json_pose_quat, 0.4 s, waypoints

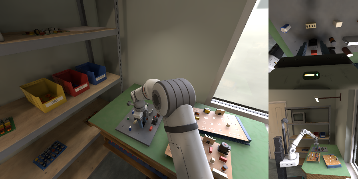R 542 279 40, -4 -20 -98, 98 -21 0, 46. Base. Camera 9 177 659, 81 25 -54, 30 -96 0
{"arm": {"position": [0.542, 0.279, 0.040], "rotation": [0.067, 0.774, 0.625, -0.081], "gripper": 0.046}, "base": [0.000, 0.000, 0.000]}

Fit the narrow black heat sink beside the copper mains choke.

{"arm": {"rotation": [0.064, 0.775, 0.624, -0.081], "gripper": 0.007}}
